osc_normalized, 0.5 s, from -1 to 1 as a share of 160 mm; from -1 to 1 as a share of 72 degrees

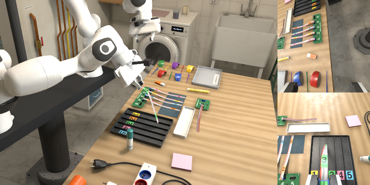R 648 -11 204, 62 10 -78, 16 -99 0, 16. L 413 437 233, 32 -51 -80, -95 -12 -30, 80. Camera 1140 -875 747, -43 75 -51, 86 52 4

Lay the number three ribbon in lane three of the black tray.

[0.050, -0.194, -0.031, 0.000, 0.000, 0.000, 1.00, 0.003, -0.005, 0.000, 0.000, 0.000, 0.000, -1.00]
